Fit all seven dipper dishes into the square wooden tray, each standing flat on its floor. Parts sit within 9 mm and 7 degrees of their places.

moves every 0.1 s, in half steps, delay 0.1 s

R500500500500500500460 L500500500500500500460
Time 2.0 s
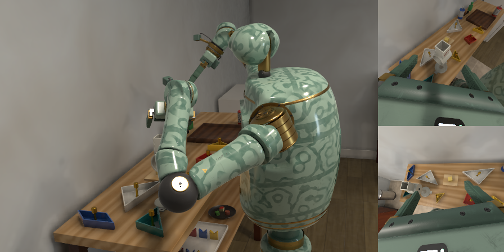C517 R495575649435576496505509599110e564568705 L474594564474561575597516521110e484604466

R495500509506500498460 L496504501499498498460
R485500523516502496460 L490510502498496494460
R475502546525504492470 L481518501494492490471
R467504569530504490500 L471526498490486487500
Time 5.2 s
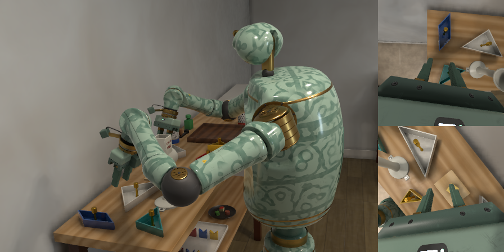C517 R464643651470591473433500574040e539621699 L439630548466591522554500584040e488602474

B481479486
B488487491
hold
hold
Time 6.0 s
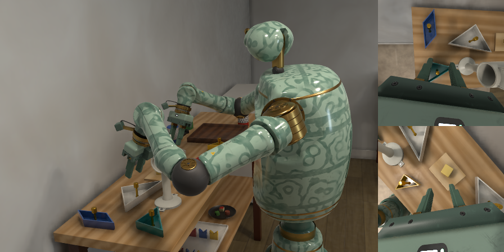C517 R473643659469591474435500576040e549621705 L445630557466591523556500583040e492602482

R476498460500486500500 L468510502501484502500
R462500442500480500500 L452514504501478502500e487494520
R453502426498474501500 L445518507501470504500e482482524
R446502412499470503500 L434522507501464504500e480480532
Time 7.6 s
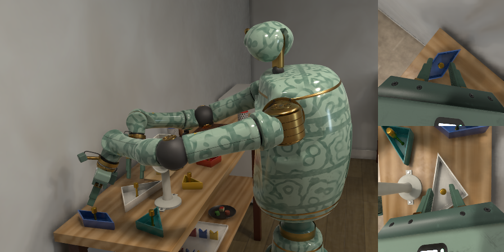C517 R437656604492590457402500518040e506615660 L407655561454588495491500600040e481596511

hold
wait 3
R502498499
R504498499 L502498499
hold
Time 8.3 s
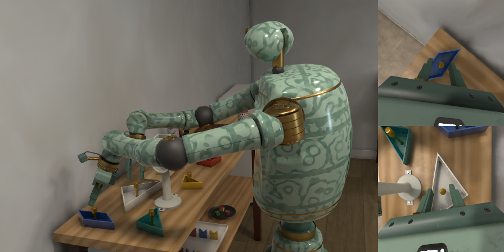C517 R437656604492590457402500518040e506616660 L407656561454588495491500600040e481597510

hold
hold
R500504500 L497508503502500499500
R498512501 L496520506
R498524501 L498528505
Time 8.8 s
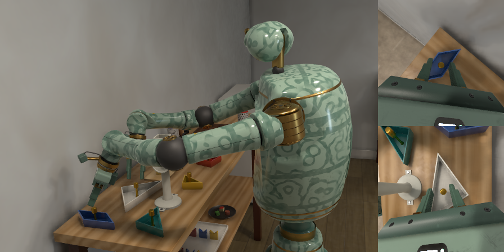C517 R437656604492590457402500518040e506616660 L407657561454589496491500600040e481598512

R500530500 L501532502
R502530499501500502500 L501532502
R503528501 L500528500
R501520502 L502520499
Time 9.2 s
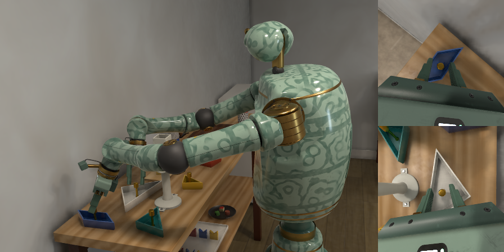C517 R437663604492590457402500518040e507619659 L407664562454589496491500600040e481602513

R500510500 L502510499
hold
hold
hold
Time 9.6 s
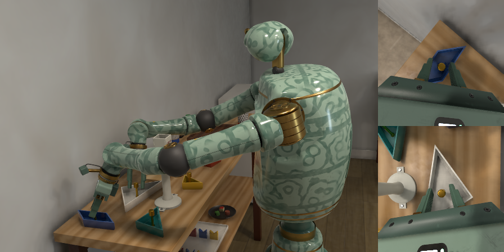C517 R437665604492590457402500518040e507619658 L407666562454589496491500600040e481603513

R500500500500500500460 L500498500499500498460
hold
hold
hold
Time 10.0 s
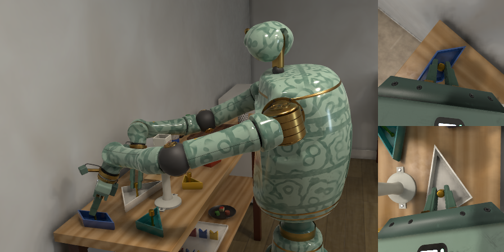C517 R437665604492590457402500518017e507619658 L406666562455589496491500600017e481602514

R503492501 L502492499
R503482501 L502476499
R500468500 L502454499
R502456499 L503438501
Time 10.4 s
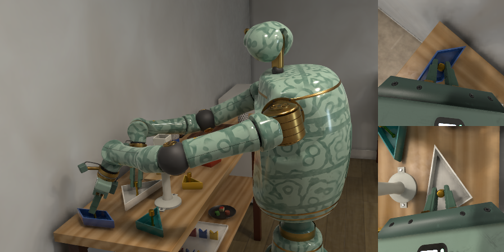C517 R437662604492590457402500518017e507618659 L406661562455589496491500600017e481600513

R503446501 L503426501
R504442505500502500500 L503416501
R511442517500508500500 L507410497500504500500
R522446534500518500500e516500545 L516410491500514500500
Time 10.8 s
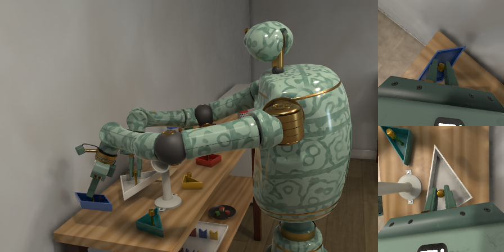C517 R438651606491590458402500521017e506614663 L407644562455589497493500600017e480590510

R531454550500524500500 L527412487501526502500
R536466559500528500500 L539412480500538500500
R536476559498530501500 L544416476500546500500
R533484556498528501500 L544424476502546499500
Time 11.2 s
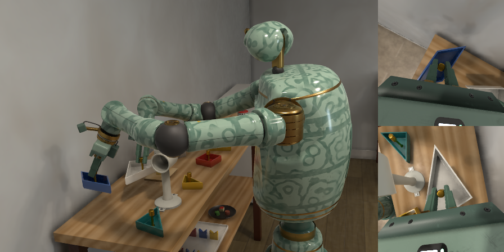C517 R445643617481590460409499541017e513616677 L414626558455589509519500598017e483581496

R527492547500522500500 L539440480502540499500
R520496535500516500500 L531458486500530500500
R513498521500510500500 L520476490500518500500
R506498509 L507488495500508500500
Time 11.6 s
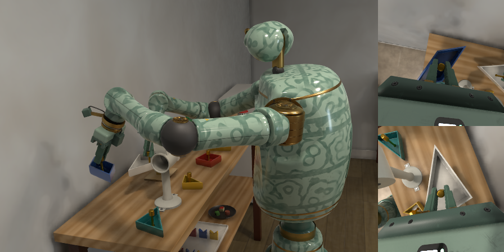C517 R449642625476590463415499552017e519618684 L420616554458589519541499591017e487577487

hold
hold
L503498501
hold
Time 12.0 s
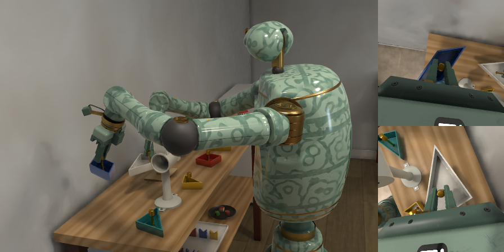C517 R449643626476590463415499553017e519618684 L420616554459589520542499591017e487577487

hold
hold
L504498500
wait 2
L502496499
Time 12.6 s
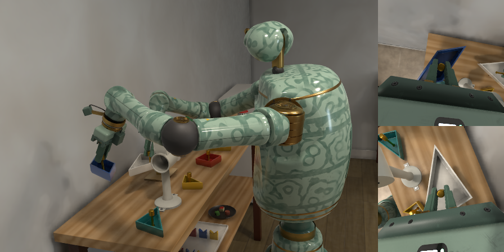C517 R449643626476590463415499553017e519618684 L421616554459589520542499591017e487577487

hold
B500496497
B501488491
B501479484
B501470478
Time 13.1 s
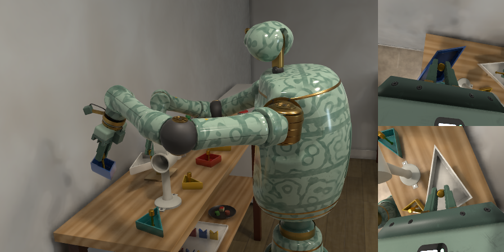C517 R451642633475590464416499555017e522618690 L420616562459589521544499590017e486577494

B501462472
B502456467
B502450463
B501445459
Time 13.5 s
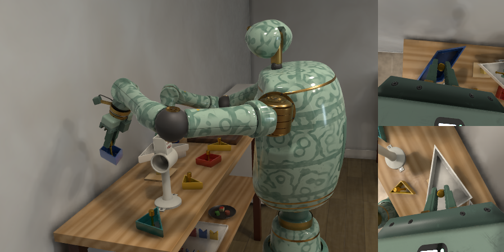C517 R459643665472590466422499563017e536618715 L422616597461589525553499585017e480577523

B501441456
B501437454
B501436453
B501437453
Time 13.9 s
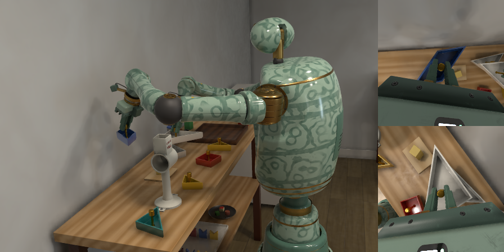C517 R477643708467590470432499573017e560618746 L431616647465589530564500577017e478577564

B501437453
B501440456
B501444458
B501448461
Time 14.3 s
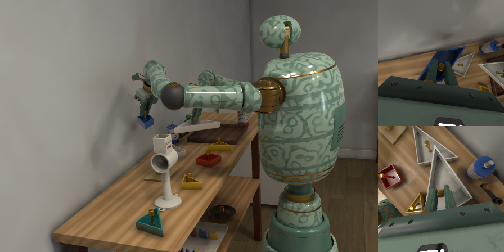C517 R500643748464590475442499582017e587618774 L446616693469589534574500567017e481577605

B501453465
B501460470
B501467476
B501475482
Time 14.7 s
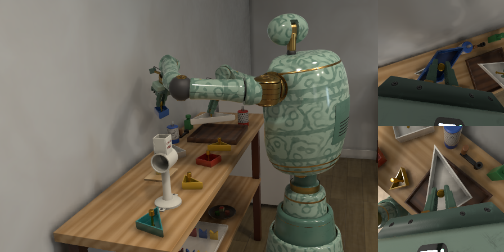C517 R519643773461590479450499587017e608618790 L460616723473589537580500560017e486577632

B501484488
B501493494
hold
hold
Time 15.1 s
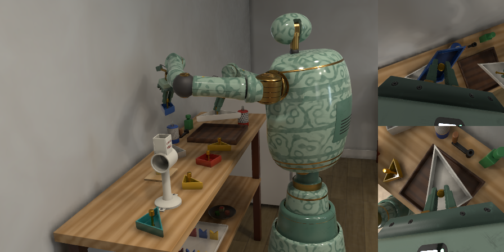C517 R523643778461590480452499588017e613618794 L463616730474589537581500558017e488577639

R501496497 L501498497
hold
hold
hold
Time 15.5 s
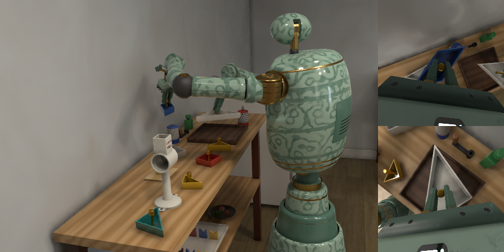C517 R523643778461590480452499588017e613618794 L463616730474589538581500558017e488577639

hold
R497496482500510500500e497500499
R492498462500522500500e493498499
R484502444500534500500e485496495
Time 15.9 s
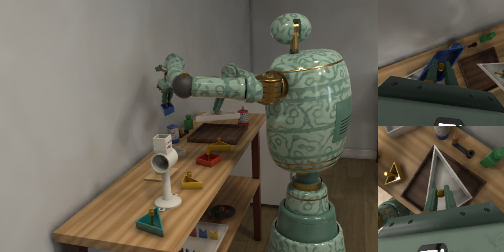C517 R522643774459590483460499591017e612618794 L463616730474589537581500558017e488577639

R481508430498542501500e475494491
R480520422498548501500e464492486
R481530426500546500500e459490484
R489534451500530500500e472492490
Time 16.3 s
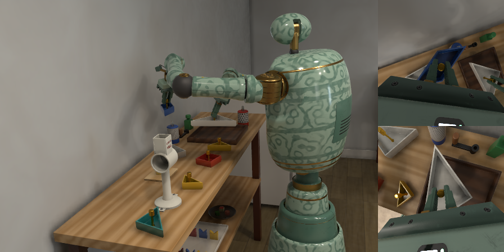C517 R518648758456590498492499600017e605616791 L463616730474589537581499558017e488577639

R497534477498514501500e490496497
R502522495e501496502
R502508499e501492502
R502500499e499494503
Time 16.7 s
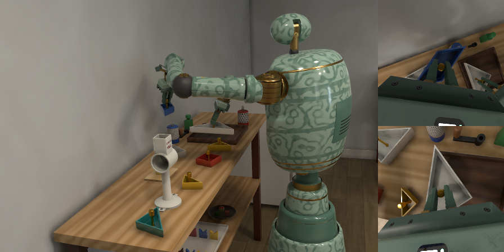C517 R517653755456590500499500600017e604615791 L463616730474589538581499558017e488577639

Re501498502
hold
hold
R500502500
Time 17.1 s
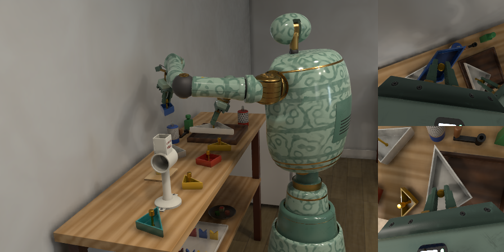C517 R517653755456590500499500600017e604615791 L463616730474589538581499558017e488577638

R498510501e498494501
R500520500e499492503
R502528499e500494504
R502532499e501496502
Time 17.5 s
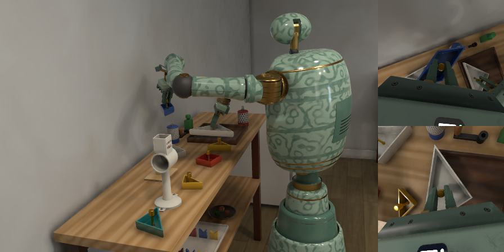C517 R516658755456590500499500600017e604614791 L463616730474589538581499558017e488577639

R502530499e502504499
R502520499
R502510499
R502500499
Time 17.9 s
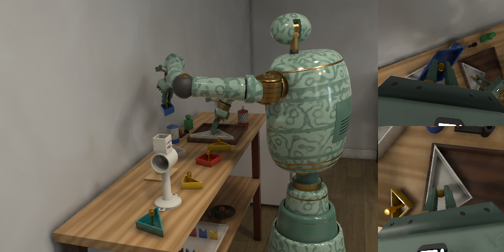C517 R516663756456590499499500600017e604615791 L463616730474589538581499558017e488577639

hold
hold
R502500499502500499523
hold
hold
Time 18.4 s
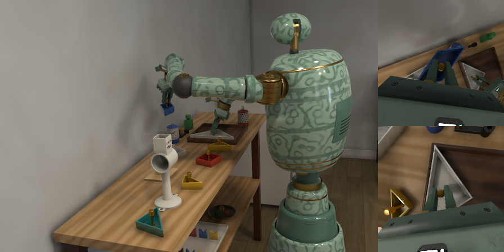C517 R516664756456590500499499600037e604615791 L463616730474589538581499558017e488577639

hold
R502494499 L509502507500502500500
R502486499 L522510522500508500500
R504474500 L536520542500516500500
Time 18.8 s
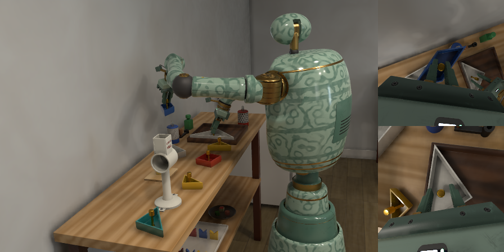C517 R517663755456590500499499600040e604615791 L464617731474589538582499557017e488578640

R512464504500502500500 L547528559501522502500
R525458507500504500500 L559536571501524502500
R537454513499506498500 L569544580500528500500
R547454516499508498500 L572548583500530500500
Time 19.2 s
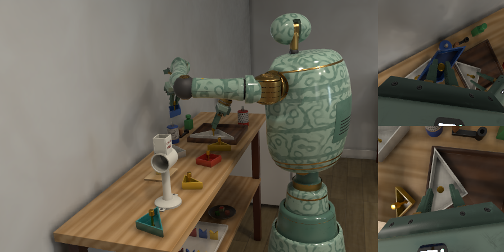C517 R520655757456590501501499600040e607610795 L475624745481589542590500543017e490582652

R552458518499510498500 L572550583501530502500
R557464518499510498500 L571554581501530502500
R559466519499510498500 L569556580502530499500
R559468519499510498500 L565560575502528499500
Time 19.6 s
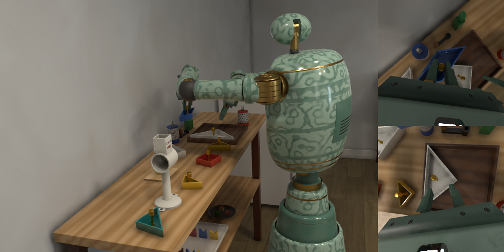C517 R532646761457590504508499600040e616605800 L491636763491589545598500521017e496590668

R561472519499510496500 L556564566501524502500
R559474519500508496500 L542560546501516502500
R552476518499508498500 L522550523500508500500
R542482513499508498500 L507534508500504500500
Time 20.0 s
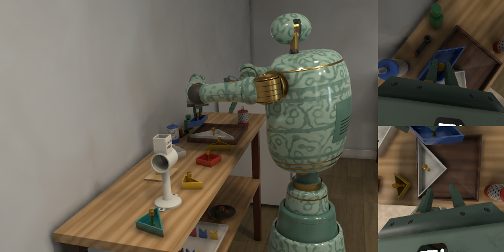C517 R545640766459591507515499599040e627601804 L502650776498589546600500505017e503597679

R532490509 L500516500
R519492505499502498500
hold
L500498500
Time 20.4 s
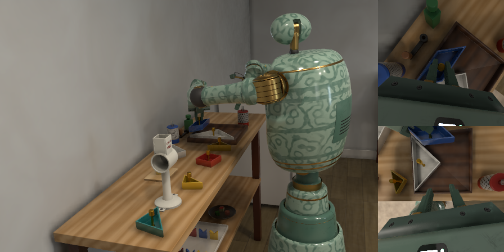C517 R550638768460591507518500598040e631599805 L502654776498589546600499504017e503598679

hold
hold
L505502502500502500500
L506508504499502498500
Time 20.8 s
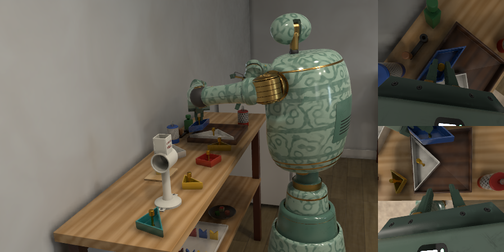C517 R550638768460591507518500598040e631599805 L502654777499589546600499504017e504599680

L503520503
L500530500500500500500
L502534499
L501532497
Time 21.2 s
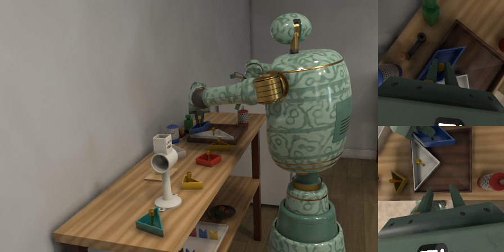C517 R550638768460591507518500598040e631599805 L503660777500589545600499503017e505602681

L500522500
L502510499
hold
L499498498
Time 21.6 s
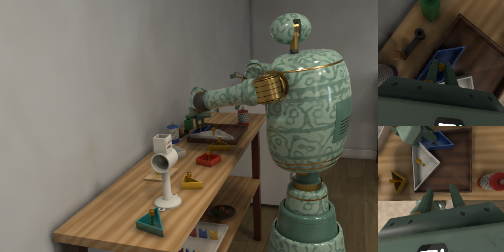C517 R550638768460591507518500598040e631599805 L503664777500589546600499503017e506604681

hold
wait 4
L497498499
hold
L500498500
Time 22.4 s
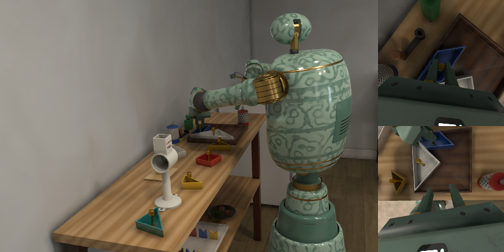C517 R550638768460591507518500598040e631599805 L502664777500589546600499503017e506604681

hold
hold
L502500499500500500523
hold
hold
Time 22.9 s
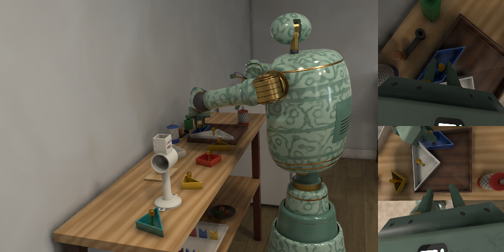C517 R550638768460591507518500598040e631599805 L502664777500589545600499503040e506604681

hold
L499492498
L501478497
L500466483498490501500
L498458458496476500500
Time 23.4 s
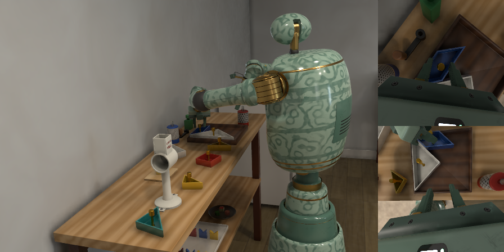C517 R550638768460591507518500598040e631599805 L502661777499589545600499504040e504602679

L496462437495468498500
L497476428493464499500
L497488434493466499500
R502500499 L500494451495474498500
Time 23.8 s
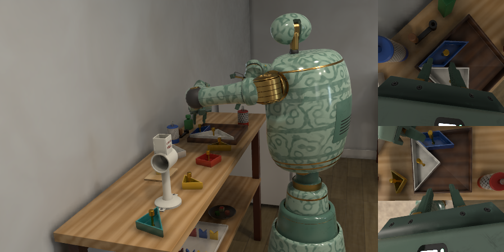C517 R550638767460591507518500598040e631599805 L501654764489591540596499528040e497596669

L498498468497484499500
L499500486497492499500
hold
hold
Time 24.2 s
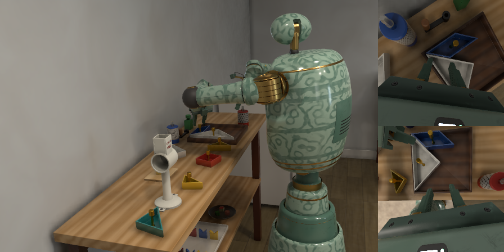C517 R550638767460591507518500598040e631600805 L501654758485592537592499539040e496596667

hold
hold
B499502503
B496506513
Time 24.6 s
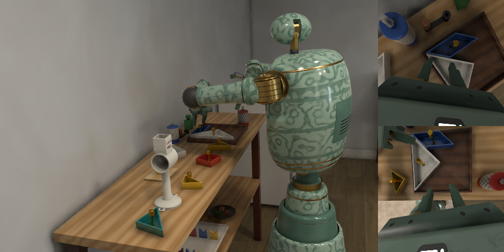C517 R550638767460591507518500598040e630599805 L501654758485592537592499539040e496596666

B491512528
B486519542
B481525553
B478529563
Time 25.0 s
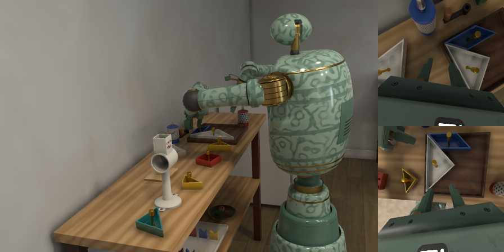C517 R539638749460591502506500600040e614600796 L491654734481592535587499549040e497596643

B476530569
B475531571
B475532571
B476531568
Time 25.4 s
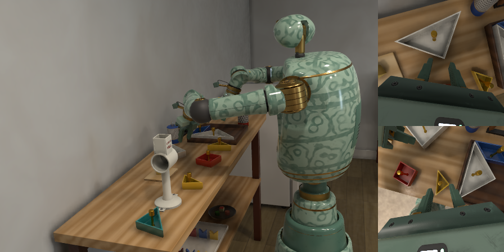C517 R525638714460591494484500599040e588599775 L482654688474592530574499567040e507596601

B478528562
B482524553
B486518541
B491512527
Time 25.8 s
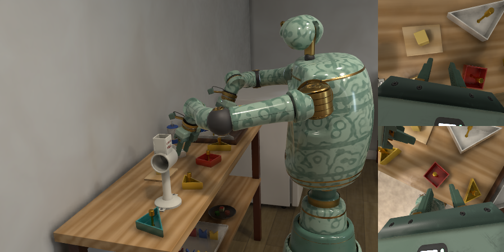C517 R520638684462591488469500595040e572599756 L481653653469592526563499578040e520596571

B496506512
hold
L500500504
hold
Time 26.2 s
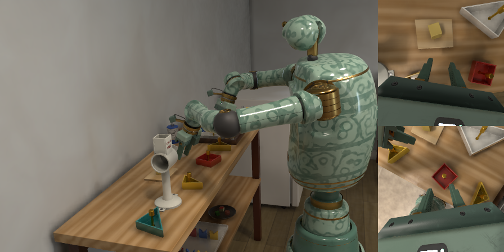C517 R519638681462591486467500594040e570599754 L481654649469592525561499579040e522596567

hold
R494500485 L515502483500498500500
R485502474 L528504467500496500500
R477502459501500497500 L542500449500492500500
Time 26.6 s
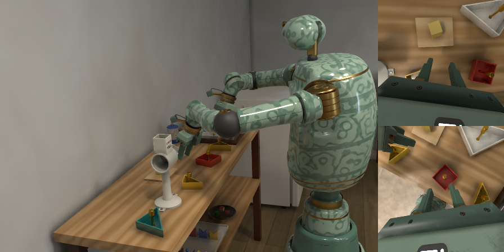C517 R518638679462591486466500594040e568600751 L484654645468592524560499580040e522596563

R472502446 L554494431500488500500
R467504440501502497500 L561486415500486500500
R463504435501502497500 L564482406500484500500
R462506431501500497500 L559478399502482499500
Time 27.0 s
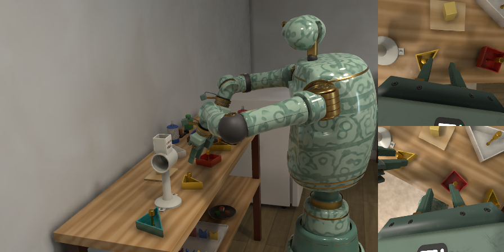C517 R510639666464593488467500594040e556600739 L497651628465591521551500586040e527594545

R462506431501500497500e453484435 L548474395500482500500
R462508431501500497500e456482433 L538472390500480500500
R462508431501500497500e462490431 L528472388500478500500
R462510431e467488429 L511470386500478500500
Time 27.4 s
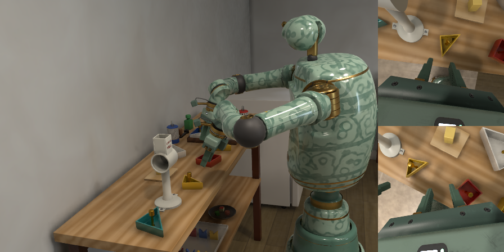C517 R502642651467594489467500594040e546598724 L505646604461591517538499593040e538590524

R463510433499502498500e472486429 L491468385500476500500
R463512433499502498500 L470470387500476500500
R463516433501500497500 L453472392500476500500
R461520436 L436476403501476502500
